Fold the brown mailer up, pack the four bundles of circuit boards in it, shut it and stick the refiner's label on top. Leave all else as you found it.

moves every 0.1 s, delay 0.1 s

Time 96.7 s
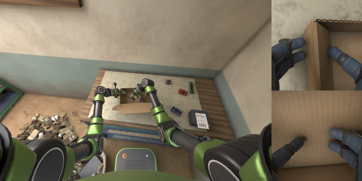C556 R500711368499600501600501503038t500471645i512527646m488525646e541652285 L465706379527584548596475491034t500527645i512475646m488476646e439658269 E500556

Ri500502501m500505501 L497507502518489516500t500494499i500503500m500503500
L498505500517489515500t500493499i500504500m500504500
Rm500506502 L498505499514489513500t500492498i500504499m500504499
L498504499510492510500t500491498i500503499
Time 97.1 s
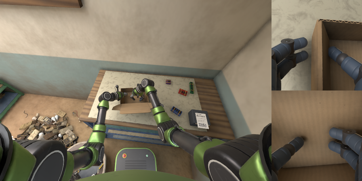C556 R500711368499600501600501503039t500471645i512527646m488525646e541652285 L464707381506575565600493499029t500525645i512478645m488480646e441660259 E500556

Ri500503501m500507502 L497503500506495506500t500491498i500503499m500503499
L497503500t500491498
Rm500508502 Lt500490497i500503499m500502499
Lt500490497m500502499
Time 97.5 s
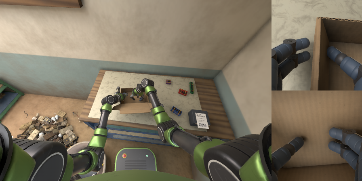C556 R500711368499600501600501503039t500471645i512527646m488525646e540652285 L464707380497571571600499504024t500523644i512481644m488483645e441660255 E500556

R499500500500500500500m500509502 L499500500500500500500t500489497i500503500m500503499
Rt500496501 Lt500487496i500504499m500505499
Rm500509502 Lt500487496i500505499m500505499
Ri500502501 Lt500488497i500506499m500508498
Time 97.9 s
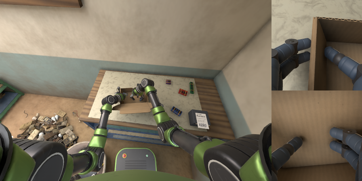C556 R500711368499600501600501503043t500468646i512529647m488528647e541652285 L464707380497571571600499504018t500519643i512484644m488485644e441660254 E500556

Rt500500501 Lt500487496m500509497
Rm500505501 Lt500487496i500508498m500510497
R502502497t500505498i500496499m500497499 Lt500485495i500509497m500511497
R503506495499500500500t500510497i500493498m500492498 L498501499500499500500m500512496
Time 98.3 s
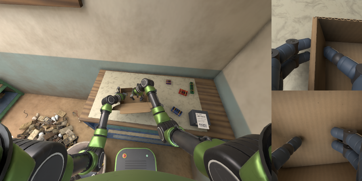C556 R500711368499600501600501503046t500467647i512530647m488531647e541652284 L464707380497571571600500504016t500518643i512485644m488485644e442660254 E500556

R504509493t500510497i500492498m500491498 L497502499t500484494i500510497m500513496
R502509493t500499500i500501500m500499500 Lt500483493i500512496m500514495
R501508494499500500500m500502501 L498502500500499500500t500482493m500515495
Rt500494502i500505502m500504502 Lt500481492i500512496
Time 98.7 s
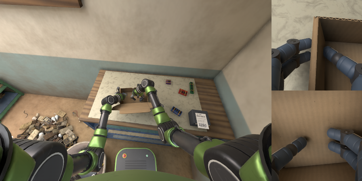C556 R501711368500600501600500503032t500475644i512524645m488525645e541652284 L463708380497570571600500505014t500517644i512486644m488486644e441660254 E500556

Rt500494502i500505502 Lt500480491m500515494
Rt500494502i500505502m500504502 Lt500480491i500512495m500515494
Rt500494502m500504502 Lt500479490i500513495m500516493
Rt500494502i500505502m500505502 Lt500478490
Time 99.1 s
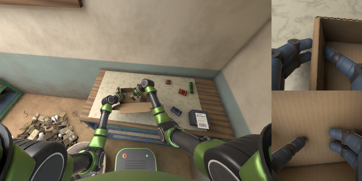C556 R501711368500600501600500503036t500473645i512526646m488526646e541652284 L463708380496570571600500506012t500516644i512487644m488487644e441660254 E500556

L500502499501499501500
Rt500493501 L500503499503498502500t500477489i500514494m500518493
Ri500504501 L501506499507498502500
Rt500493501m500504502 L500509499509499501500t500476488i500516493m500519492
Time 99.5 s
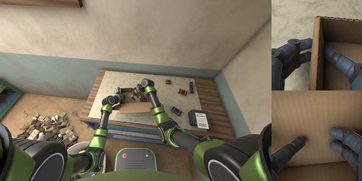C556 R501711368500600501600500503038t500472645i512528647m488527646e541652284 L463708380494569572600501507011t500515643i512487644m488488644e441660254 E500556

Ri500504501 L500509499508499500500
Rm500504502 L500509499t500476487i500517492m500520491
hold
Rt500495502 L500508499501500500500
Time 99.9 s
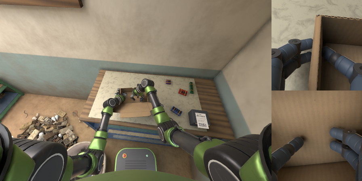C556 R501711368500600501600500503040t500470645i512528647m488528646e541652285 L463709381492564577600502508008t500513643i512488644m488489644e441660252 E500556

Lt500475486i500517492m500519492
hold
Rt500495501
hold
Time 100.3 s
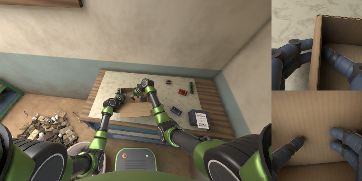C556 R501711368500600501600500503041t500471646i512529647m488528647e541652285 L463709381492564576600502509007t500513642i512489643m488489643e441660252 E500556

hold
Ri500502501 L501511498504501499500t500478488i500515494m500517493
Rt500496501 L501515498507501499500t500482491i500512495m500514495
L501518498507501500500t500484493i500510497m500512496
L501521498507501500500t500487494i500508497m500510497
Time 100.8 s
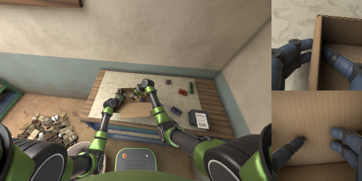C556 R501711368500600501600500503041t500470646i512528647m488528647e541652286 L463709381491563577600502509006t500512642i512489644m488489644e441661252 E500556

Ri500502500 L501522498t500489496i500507498m500509498
Rt500497500m500505501 Lt500492496i500506498m500508498
Lt500493497m500508498
Lt500494497i500507498
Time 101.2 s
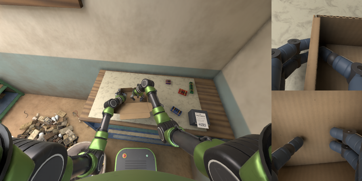C556 R500711369500600502600500503041t500470646i512529647m488527646e541652286 L463709382490560579599506508005t500509642i512487644m488488644e441661253 E500556

Lt500495498i500506498m500508498
Rt500498501m500505502
Lt500498499i500503499m500504499
Ri500501501 Lt500500499i500501500m500501500
Lt500501500i500499500m500499500
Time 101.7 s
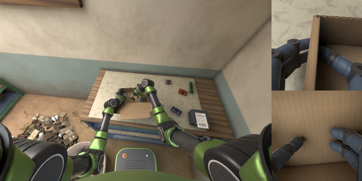C556 R500711369500600502600500503041t500470646i512529647m488528646e541652286 L463709382490560579600506508005t500509642i512486644m488487645e441661253 E500556

Rt500498500 Lt500503500i500498500m500498500
Rt500499500 L499520496t500504501i500497500m500497500
Ri500501500m500506502 Lt500510502i500491501m500491500
Ri500501500 Lt500513503i500489502m500488501
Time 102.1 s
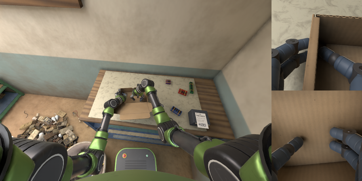C556 R500711369500600501600500503041t500470646i512528647m488527646e540652286 L463709382490560579599506508011t500512642i512484645m488485645e441661253 E500556

Lt500513502
Rt500500501 Lt500509502
Ri500500501
Rt500501500m500507502
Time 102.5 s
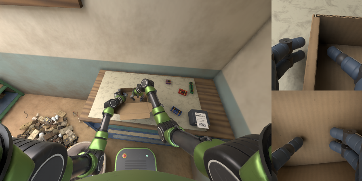C556 R500711368500600501600500503041t500470646i512528647m488527646e540652286 L463709382490560579599506508035t500526645i512474646m488474646e441661253 E500556

Lt500501500i500499500m500499500
L499517496t500501500
Rt500501500 L499512497502500495500
Ri500499500 L500507497500500495500
L501501498497501495500
Rt500502500 L501496499496502495500
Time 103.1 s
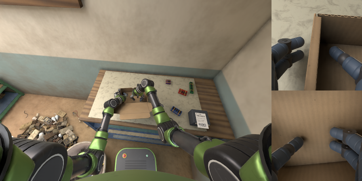C556 R500711368500600501600500503041t500470646i512529647m488527647e540652285 L462709381489562577599506510039t500529645i512473647m488473646e441660252 E500556

L500491501496503498500
L500490500495502498500
R502509497i500497500 L501493500496501499500
hold
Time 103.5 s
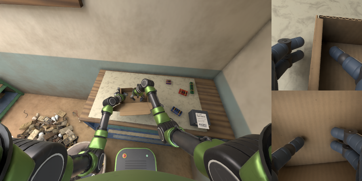C556 R501711367500600501600500503041t500472645i512530647m488529647e541652285 L463708380493568573600502508039t500529645i512473647m488473646e442660253 E500556

Ri500496500
hold
Ri500495500
hold
Rm500505501
Ri500495499 L501501499
Ri500494499
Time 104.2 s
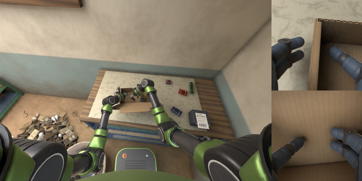C556 R501711367500600501600500503041t500471645i512529647m488528647e541652284 L463707380494569572600502508039t500529645i512473647m488473646e442660254 E500556

hold
Ri500499500m500504502 L501501500
Ri500502500m500503502
Rt500500501i500503500
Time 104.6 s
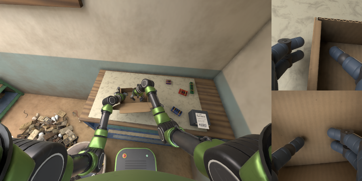C556 R501711367500600501600500503038t500472645i512525646m488529646e541652284 L464707380493569572600502508039t500529645i512473647m488473646e442660253 E500556

L501500500
Rm500503502 L501497500499500500500
Rt500499500m500502502 L499483500494501497500
L498467499487503494500
L498457495478504490500
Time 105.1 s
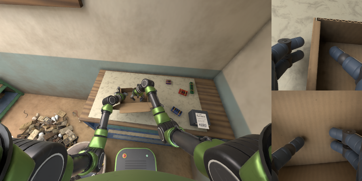C556 R501711367500600501600500503040t500471646i512527646m488529646e541652285 L464706380494571571600501507039t500529645i512473647m488473646e442660254 E500556

L499456489471505488500
Ri500501501 L504467485467505484500
L509478484467505481500
Rt500500501 L513485485468506478500
